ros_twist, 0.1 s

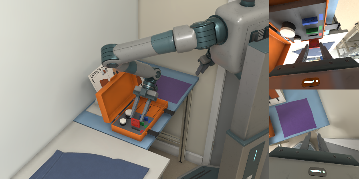R 401 -116 143, 42 0 -91, 0 -100 0, 30. L 284 442 110, -33 63 -70, -89 -46 0, 49. Base. Camera -927 1266 1337, 68 -45 -58, -56 -83 0

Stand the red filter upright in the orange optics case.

right_twist: {linear: {x: 0.000, y: 0.000, z: 0.000}, angular: {x: 0.00, y: 0.00, z: 0.00}}
right_gripper: {position: 0.030}
left_twist: {linear: {x: 0.000, y: 0.000, z: 0.000}, angular: {x: 0.00, y: 0.00, z: 0.00}}
left_gripper: {position: 0.039}
cmd_vel: {linear: {x: 0.000, y: 0.000}, angular: {z: 0.00}}
